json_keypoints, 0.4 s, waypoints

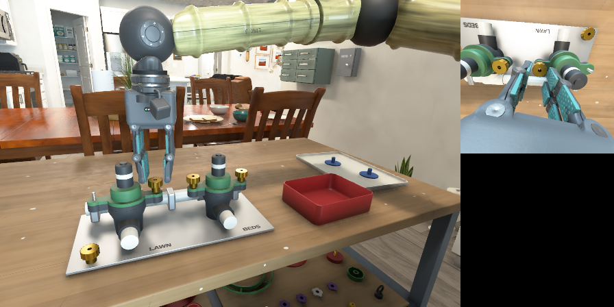R 675 285 920, 0 0 -100, 41 91 0, 31. Camera 221 424 1105, 79 -53 -31, -55 -83 4
{"arm": {"points": [675.2, 284.9, 1040.0, 664.8, 261.7, 920.1, 685.7, 307.8, 920.0]}}

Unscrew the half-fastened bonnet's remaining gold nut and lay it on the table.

{"arm": {"points": [666.1, 276.5, 1039.3, 641.9, 268.9, 919.3, 690.2, 284.1, 919.3]}}
